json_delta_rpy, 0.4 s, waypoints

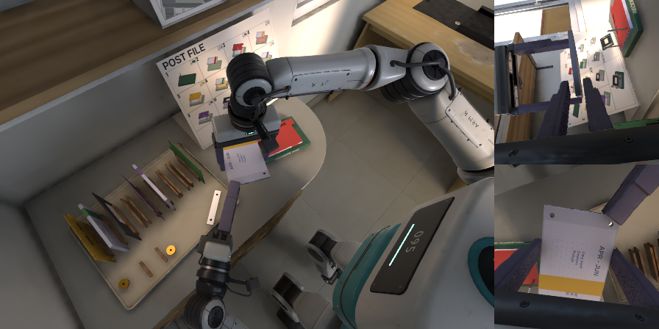R 506 42 998, 0 0 -100, 49 87 0, 103. L 469 112 990, 54 -84 0, 0 0 -100, 21. Camera 329 249 1507, 28 -36 -89, -72 -69 5

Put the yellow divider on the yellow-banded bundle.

{"right": {"position": {"x": 7.4, "y": -51.3, "z": -18.0}, "rotation": {"roll": -0.1, "pitch": -0.1, "yaw": -19.2}, "grip": 0.76}, "left": {"position": {"x": -2.7, "y": 84.2, "z": 14.5}, "rotation": {"roll": 11.6, "pitch": -6.3, "yaw": 3.7}, "grip": 0.14}}
